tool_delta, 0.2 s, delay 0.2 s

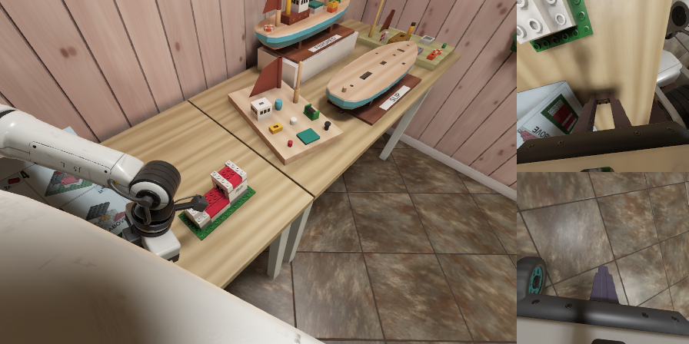R 385 973 -252, 32 94 6, 85 -26 -45, 0. L -240 546 151, -32 91 -25, 63 0 -77, 31. Base. Head 25 52. Camera 1306, 0 79 62, 100 0 0

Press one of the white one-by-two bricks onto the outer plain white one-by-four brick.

R500500500 L495500489500500500469
